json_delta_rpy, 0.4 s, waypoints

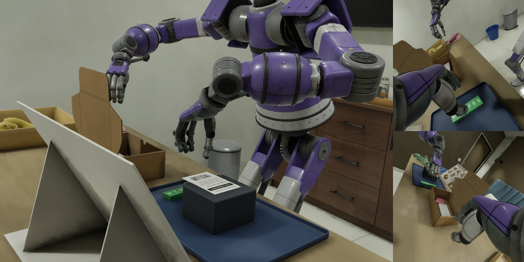R 446 -262 167, 15 19 -97, 60 77 24, 30, tips 15 25 124, 21 69 125, 4 69 126, -12 70 122. L 441 186 113, 0 1 -100, -10 100 1, 47, tips 15 -16 124, 21 -78 125, 4 -78 125, -13 -79 121. Base. Camera 1024 987 417, -57 -79 -25, -82 57 4

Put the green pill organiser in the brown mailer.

{"right": {"position": {"x": 0.2, "y": 0.2, "z": 0.1}, "thumb": {"thumb_x": 0.1, "thumb_y": -0.2, "thumb_z": 0.0}, "ring": {"ring_x": -0.7, "ring_y": 0.6, "ring_z": 0.0}}, "left": {"position": {"x": 0.3, "y": -1.1, "z": -95.1}, "rotation": {"roll": -0.2, "pitch": 0.4, "yaw": 1.7}, "grip": 0.50, "thumb": {"thumb_x": 0.1, "thumb_y": 0.3, "thumb_z": 0.0}, "index": {"index_x": 0.0, "index_y": -0.2, "index_z": 0.0}, "middle": {"middle_x": 0.0, "middle_y": -0.5, "middle_z": 0.3}, "ring": {"ring_x": 0.0, "ring_y": 0.2, "ring_z": 0.0}}}
